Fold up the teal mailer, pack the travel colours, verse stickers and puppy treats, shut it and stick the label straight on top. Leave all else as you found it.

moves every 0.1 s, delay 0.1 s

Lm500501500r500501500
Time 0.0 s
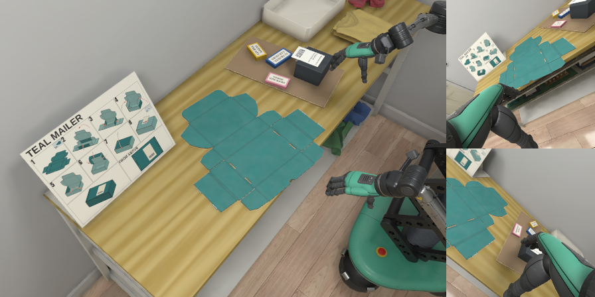C554 R610738501500600501416500555096t515488623i521606624m504606625r487607622l472604602e694711542 L595751389500600501583501445096t515512623i521394624m504394625r487393622l472396602e673748335

R505502507501494501500t500506501i500494501m500494500r500494500l500496502 L499500514500506501500t500494501i500506501m500506500r500506500l500504502
R511506519502485502500t500511501i500489501m500488500r500488500l500491504 L497500537501515503500t500489501i500511501m500512500r500512500l500509504
R516509527502480503500t500511501i500488501m500488500r500488500 L496500553502520504500t500488501i500512501m500512500r500512500
R518510529502478504500t500512500i500488500m500488500r500488500 L495500557502522505500t500487500i500512500m500512500r500512500
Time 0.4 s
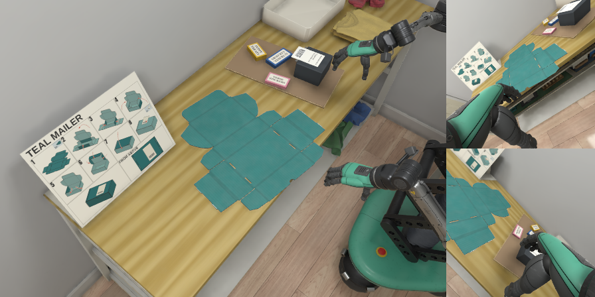C554 R614740508497600503408496539082t515498624i521595626m504596625r488596622l472596606e705713548 L594751403496600502572504430081t515502624i521405626m504405625r488405622l472404606e665746335

R517510529503478504500t500512500i500489500m500488500r500488500l501495503 L495501557502522505500t500488500i500511500m500512500r500512500l501505503
R517509528503478503500t500512500i500490500m500488500r500488500l501490503 L495501556503522505500t500488500i500510500m500512500r500512500l501510503
R517509528503478503500t500502500i500500499m500499500r500495500l500490502 L495500556503522505500t500498500i500500499m500501500r500506500l501510502
R516509528503478504500t500512499i500495499m500498499r500496500l500491501 L495500556503522505500t500488499i500505499m500502499r500504500l500509501
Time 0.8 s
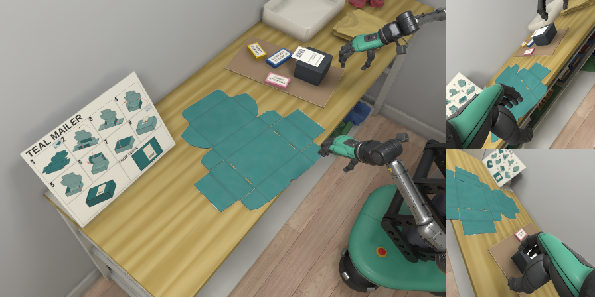C554 R621744520490599506401490506058t515510624i521583625m504583625r488582622l473586609e725714554 L592751427491599507545510411057t515489624i521417625m504417625r488418622l473414609e645738335

R516509528502479503500t500501500i500497500m500497500l500498500 L495500554503521505500t500499500i500503500m500503500r500502500l500502500e454474514
R515508527502480503500t500504500i500495500m500495500r500497500l500497500e533493502 L494500550503520504500t500497500i500505500m500505500r500503500l500503500e462493526
R515508526503480503500t500501500i500499500m500500501 L494501549503520504500t500498500m500501500e469514539
R515508527503479504500t501516498i500492500m500498500 L494501552503521504500t501483497i500508499m500502499r500501500e473524549
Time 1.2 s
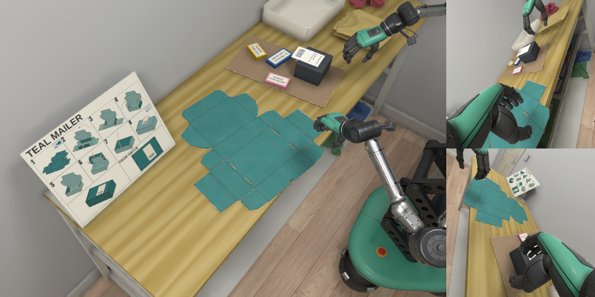C554 R627748532483598507404486475050t515515624i521579625m504581625r488580622l472582609e740712555 L589752449488599512515514402049t515485624i521421625m504420625r488421622l473418609e628734346

R516510529503478504500t500501500i500499500m500499500 L495501555503522504500t500498500i500501500m500501500
R516508531503478504500t500496500m500497499 L495500557503522505500t500505501
R514507525503481503500m500499500 L497500549503519504500i500497501m500501501
R507504513m500499500 L499499527502511502500
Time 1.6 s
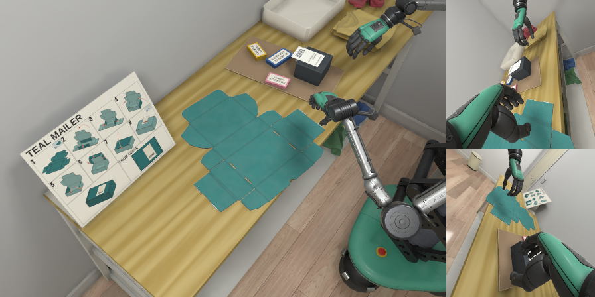C554 R634752545477597505417483446047t515516624i521578625m504579625r488579622l472581609e747712555 L587752472487597519483516403047t515483625i521422625m504421625r488421622l473419609e618741369

R502501502500497500500 L500499508
R500499498500499500500 L500499500501500501500
hold
hold
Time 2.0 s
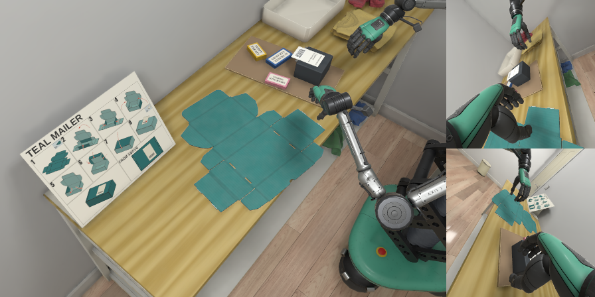C554 R634752545476597505419483444048t515515624i521578625m504578625r488579622l472581609e747712555 L587752474486597520480517403048t515484625i521422626m504422626r488421622l473419609e618741371

B500501500
B502506498
B504513496
B506521494
